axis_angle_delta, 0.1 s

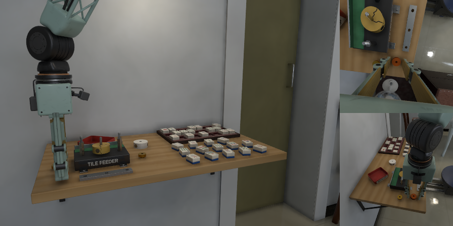R 627 729 32, 0 0 -100, -100 0 0, 46. Camera -105 684 312, 92 -36 -18, -36 -93 0

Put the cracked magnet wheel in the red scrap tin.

position: 0.0 0.0 1.2; rotation: 0.16 0.40 0.90 0.1
